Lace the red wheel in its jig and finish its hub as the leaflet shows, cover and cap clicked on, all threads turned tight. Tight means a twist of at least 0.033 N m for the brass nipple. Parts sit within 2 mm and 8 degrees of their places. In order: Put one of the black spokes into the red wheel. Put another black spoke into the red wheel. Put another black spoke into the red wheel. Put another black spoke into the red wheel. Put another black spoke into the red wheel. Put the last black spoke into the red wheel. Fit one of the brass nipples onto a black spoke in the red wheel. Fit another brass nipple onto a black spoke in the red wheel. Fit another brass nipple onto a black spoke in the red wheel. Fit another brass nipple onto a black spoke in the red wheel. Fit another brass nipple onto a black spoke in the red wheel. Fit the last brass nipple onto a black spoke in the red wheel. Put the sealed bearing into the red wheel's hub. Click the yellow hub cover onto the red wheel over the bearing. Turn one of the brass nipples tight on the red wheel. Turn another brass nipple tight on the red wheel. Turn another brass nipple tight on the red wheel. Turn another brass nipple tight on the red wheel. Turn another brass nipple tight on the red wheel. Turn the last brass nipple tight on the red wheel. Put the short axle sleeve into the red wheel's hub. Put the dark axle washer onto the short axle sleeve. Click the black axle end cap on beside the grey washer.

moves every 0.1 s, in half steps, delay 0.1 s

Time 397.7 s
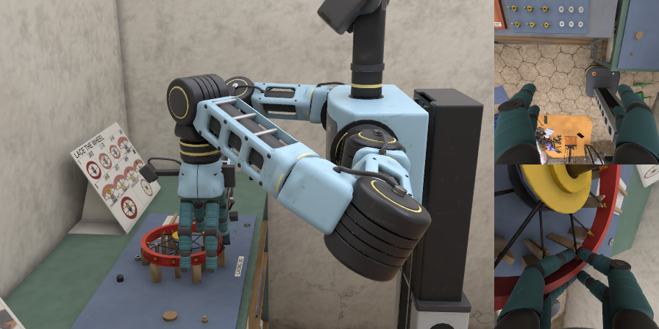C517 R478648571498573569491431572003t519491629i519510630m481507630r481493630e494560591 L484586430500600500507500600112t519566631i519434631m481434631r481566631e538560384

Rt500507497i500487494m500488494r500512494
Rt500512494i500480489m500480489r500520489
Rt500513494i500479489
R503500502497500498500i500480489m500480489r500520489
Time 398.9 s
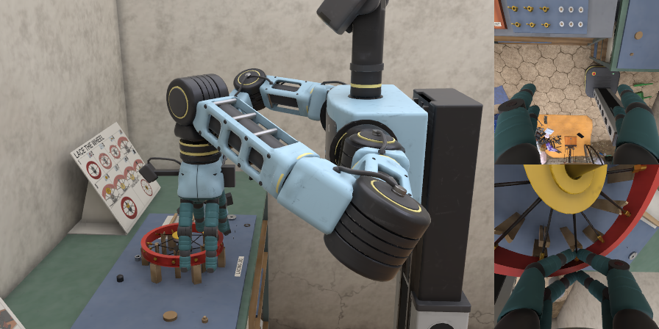C517 R478648572511593535467470590000t519492629i519508629m481505629r481495629e504557611 L484586430500600500507500600112t519566631i519434631m481434631r481566631e538560384

R495500516430476466500
R495502516428476467500
R495504516428476467500
R495504516429476470500
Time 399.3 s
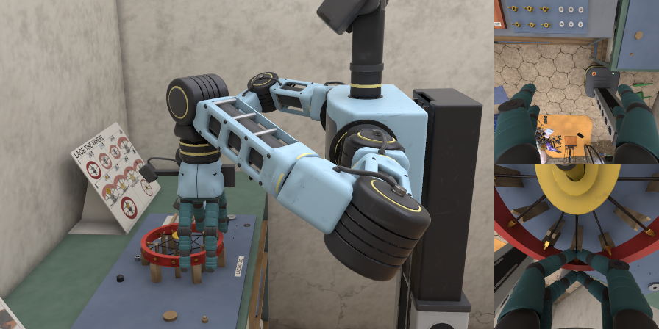C517 R477647574528596498452516586000t519493629i519507629m481505629r481495629e513562621 L484586430500600500507500600112t519566631i519434631m481434631r481566631e538560384

R494506513429478470500
R494508513431480471500
R496508510439482476500
R499508506454486483500
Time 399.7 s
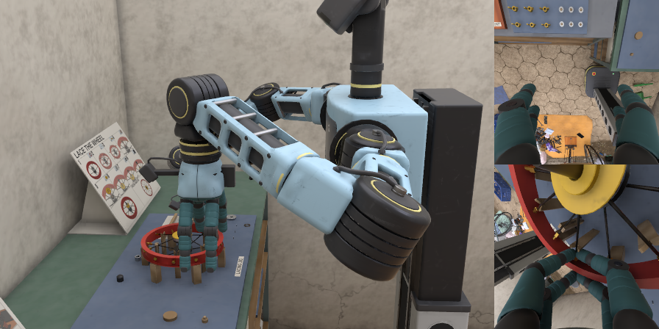C517 R476648575547581466448557564000t519492629i519507629m481505629r481495629e514570621 L484586430500600500507500600112t519566631i519434631m481434631r481566631e538560384

R500504504473492490500
R502502504490498496500
R504498500511504505500
R506496499529508511500t499513494i500481489e508468514
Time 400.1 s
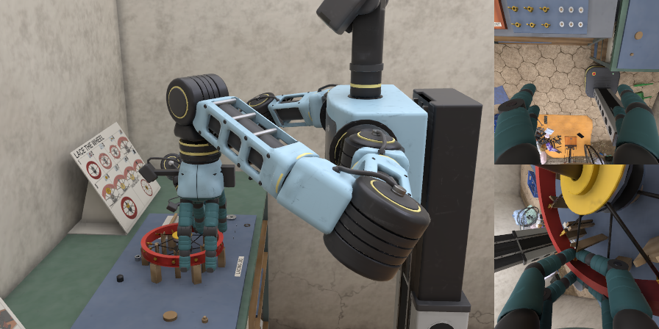C517 R475649575555569453450572548000t519492629i519506629m481505629r481495629e512575618 L484586430500600500507500600112t519566631i519434631m481434631r481566631e538560384

R507494497538512514500
R507494497538512514500
R506496499527508510500
hold
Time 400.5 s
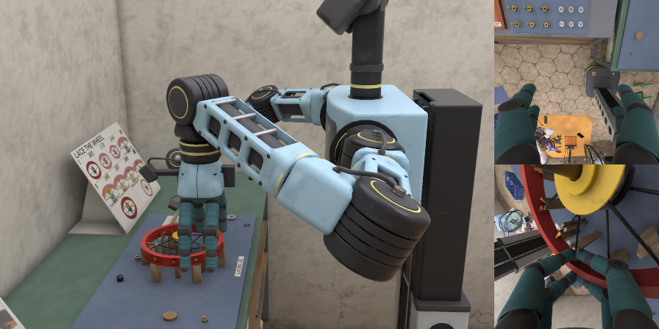C517 R476648575547580464448558563000t519492629i519506629m481505629r481495629e514570621 L484586430500600500507500600112t519566631i519434631m481434631r481566631e538560384

hold
Ri500482490
hold
Ri500483491m500481489r500519489
Rt500506497i500491496m500490495r500509495
Rt500499500i500501500m500501500r500499500
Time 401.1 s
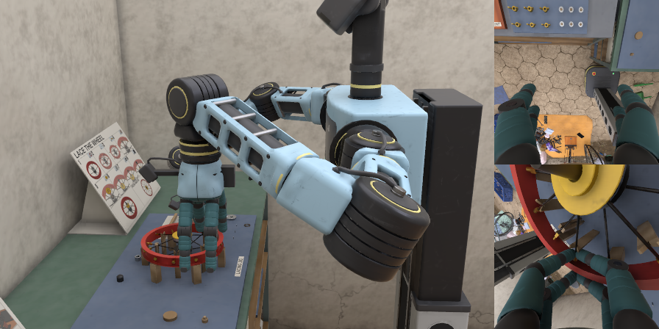C517 R476648575545583468448553567000t519492629i519506629m481505629r481495629e514568621 L484586430500600500507500600112t519566631i519434631m481434631r481566631e538560384

R503496502508502503500t500498500i500501500m500502500r500498500
R502492501519506507500t500501500m500500499r500501500
R503486495541514518500t500499500i500501500m500501500r500499500
R506484487566522529500m500501500
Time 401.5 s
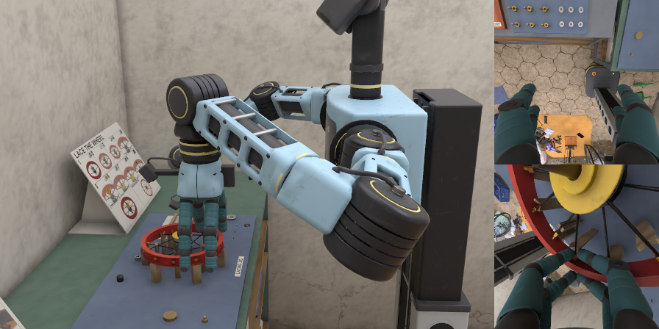C517 R476647575542587473448547571003t519489630i519508629m481507629r481493630e515566622 L484586430500600500507500600112t519566631i519434631m481434631r481566631e538560384

R510486480588530540500
R514490473601536549500t500501500m500501500r500499500
R512498472604538555500t500500501i500502501m500502501r500497501e419452403
R511508474603536557500t500499501i500503501m500503501r500496501e406472371
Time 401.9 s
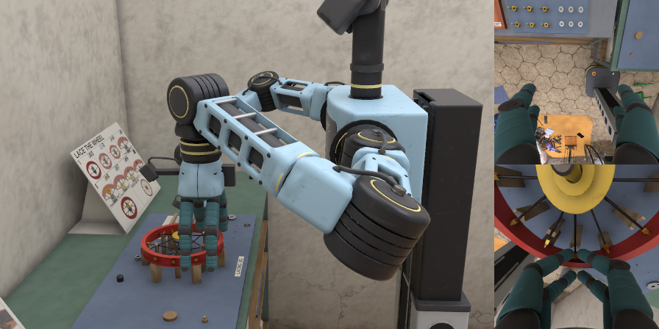C517 R477646573520597516458493591004t519489630i519509629m481509629r481492630e507557614 L485586430500600500507500600112t519566631i519434631m481434631r481566631e538560384

R509514482589532553500m500503501e414496362
R507514488572524543500i500503501m500503501
R506512494551516532500r500498501
R506508499532510520500i500500501m500501501r500500501
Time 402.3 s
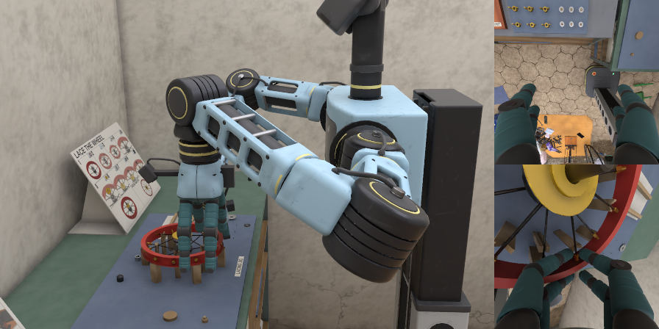C517 R478648571501579561484440579008t519488631i519512631m481512631r481488631e495558594 L484586430500600500507500600112t519566631i519434631m481434631r481566631e538561384

R503506502t500501499i500497499m500498499r500502499
R502504504507502504500t500502499i500495498m500495498r500505498
hold
hold
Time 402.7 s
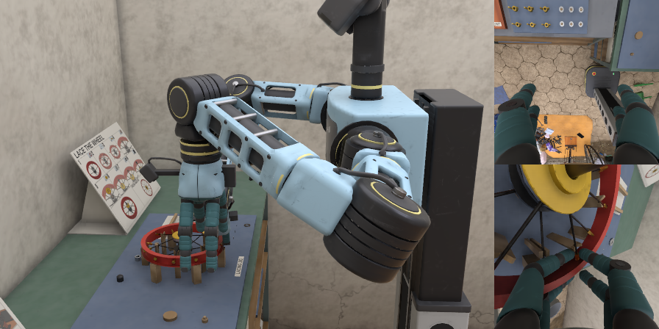C517 R478648571498573568491432573004t519490629i519510630m481511630r481490630e494559590 L485586430500600500507500600112t519566631i519434631m481434631r481566631e538561384

hold
hold
hold
hold
Rt500503500i500494498m500496499r500505499
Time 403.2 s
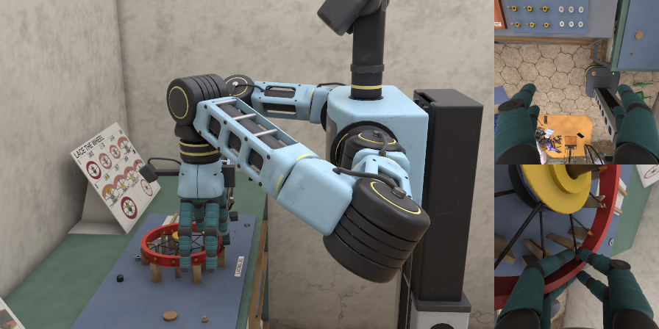C517 R478648571498573569491431572003t519491629i519510630m481508629r481492629e494559590 L484586430500600500507500600112t519566631i519434631m481434631r481566631e538561384

Rt500509497i500485493m500487494r500513494
Rt500515493i500477487m500479488r500521488
Rt500514492i500477486m500479487r500521487
R502500504498500499500t500515492i500476486m500478487r500522487
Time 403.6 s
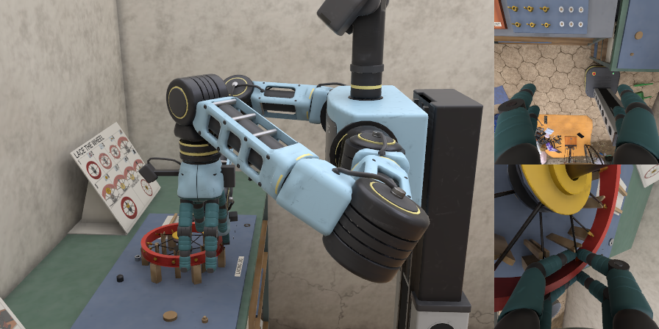C517 R478648571498573569491431572000t519493629i519508629m481505628r481495629e494559590 L484586430500600500507500600112t519566631i519434631m481434631r481566631e538561384

R502500504492498495500t500511495i500481490m500483491r500517490
R503498507481496488500t500510496i500482491m500484492r500516491
R502496508469492481500t500511495i500481490m500483491r500517490e525492562
R501494510461488476500t500510495m500484491r500517491e535504580
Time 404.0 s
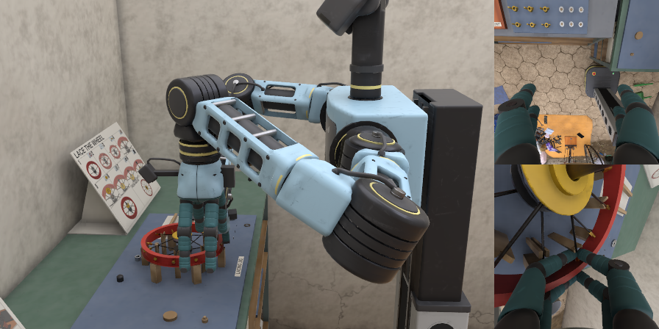C517 R478648571500579562485439578000t519493629i519508629m481505629r481495629e495558595 L484586430500600500507500600112t519566631i519434631m481434631r481566631e538561384

R500494512455484474500t500512494i500479489m500481489r500519489e544506588
R500496512453484473500t499514493i500476487m500479487r500522487
R500496512452484475500
R500498512452484475500
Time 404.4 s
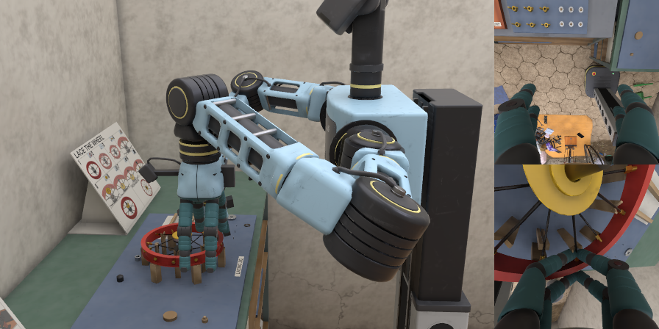C517 R477647572509592539470465589000t519493629i519507630m481505629r481495629e503558609 L484586430500600500507500600112t519566631i519434631m481434631r481566631e538560384

R499498513452484475500t500514492i500477486
R500500514454484476500
R500500514454484476500
R499500513451484477500
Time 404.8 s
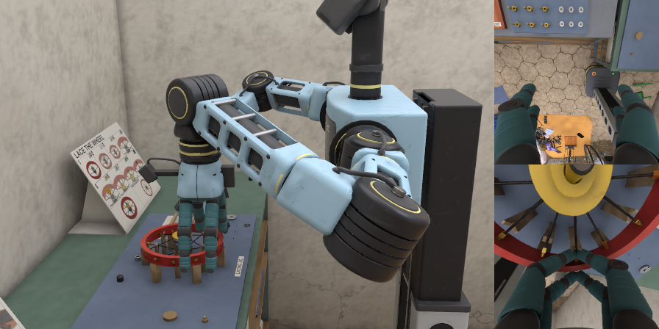C517 R477647573518597517459491591000t519493629i519507629m481505629r481495629e509560616 L484586430500600500507500600112t519566631i519434631m481434631r481566631e538560384

R499502513451482477500
R499502513451482477500
R499504513452484479500
R500504512452484479500
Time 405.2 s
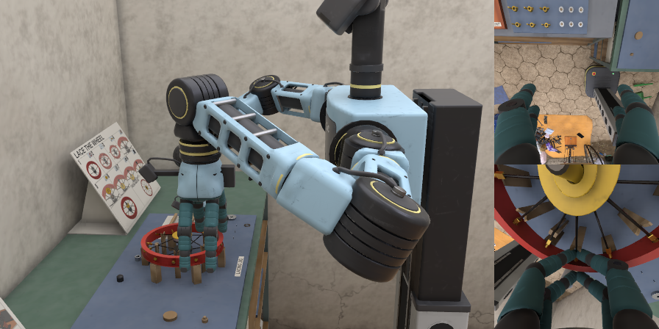C517 R476647574531595492451523584000t519493629i519507629m481505629r481495629e514563621 L484586430500600500507500600112t519566631i519434631m481434631r481566631e538560384

R500506512450484478500
R500506512452484479500
R501506510458488484500
R502504508470490488500
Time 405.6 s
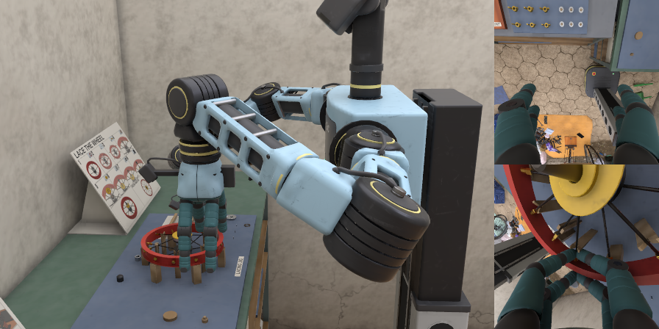C517 R476648575545583468449554567000t519493629i519506629m481505629r481495629e515570622 L484586430500600500507500600112t519566631i519434631m481434631r481566631e538560384

R503504507
hold
hold
hold
